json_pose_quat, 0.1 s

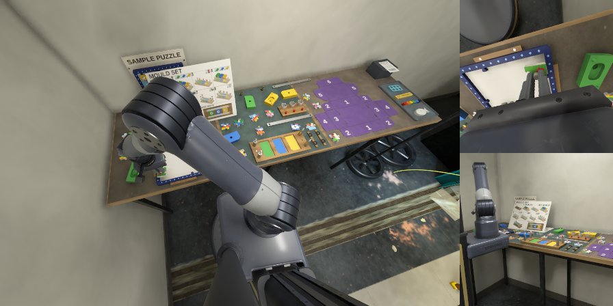R 324 424 68, 0 -1 -100, -17 99 -1, 10. Base. Camera 24 146 732, 46 -7 -88, -15 -99 0
{"arm": {"position": [0.324, 0.424, 0.068], "rotation": [0.000, -0.084, 0.996, -0.006], "gripper": 0.010}, "base": [0.000, 0.000, 0.000]}

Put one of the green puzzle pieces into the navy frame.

{"arm": {"position": [0.317, 0.426, 0.062], "rotation": [-0.002, -0.127, 0.992, -0.003], "gripper": 0.006}}
